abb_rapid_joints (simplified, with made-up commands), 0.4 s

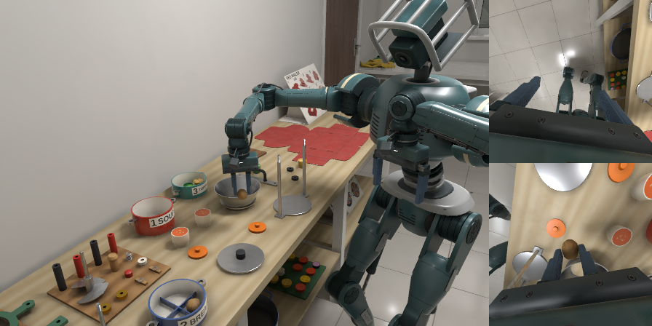R joints 91 53 -94 95 -89 87 -19, 486 -279 935, -1 0 -100, 88 -48 -1, 31. L joints 103 49 -79 130 -70 100 -97, 314 161 1061, 0 0 -100, 0 -100 0, 110. Torso joints 382. Base. Camera 1077 686 1526, -49 -78 -40, -83 55 -5
T_ROB_R: MoveAbsJ [91.2,53.0,-94.2,95.0,-89.2,87.2,-19.2], v10, fine, tool0;
T_ROB_R: g_MoveTo 31.3;
T_ROB_L: MoveAbsJ [103.1,49.3,-79.2,130.0,-69.9,100.0,-96.6], v10, fine, tool0;
T_ROB_L: g_MoveTo 110.0;
Set_torso [382.2];
Set_base [0.0,0.0,0.0];

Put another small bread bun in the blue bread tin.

T_ROB_R: MoveAbsJ [92.9,32.3,-95.3,78.0,-86.8,87.3,-19.4], v300, fine, tool0;
T_ROB_R: g_MoveTo 30.0;
T_ROB_L: MoveAbsJ [103.4,49.2,-78.9,129.8,-69.4,100.3,-96.6], v10, fine, tool0;
Set_torso [379.4];
Set_base [-0.2,-0.1,0.0];
